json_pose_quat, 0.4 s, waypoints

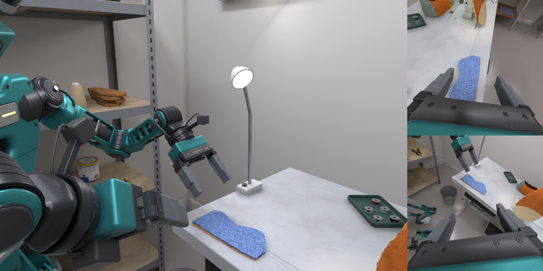R 427 -162 977, 33 74 -59, 90 -6 43, 94. L 499 161 885, 59 -48 -65, -63 -77 0, 94. Camera 530 -492 1206, -7 95 -29, 100 8 0
{"right": {"position": [0.427, -0.162, 0.977], "rotation": [0.135, -0.583, -0.673, -0.435], "gripper": 0.094}, "left": {"position": [0.499, 0.161, 0.885], "rotation": [0.142, 0.855, -0.306, 0.394], "gripper": 0.094}}

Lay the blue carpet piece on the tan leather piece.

{"done": true}
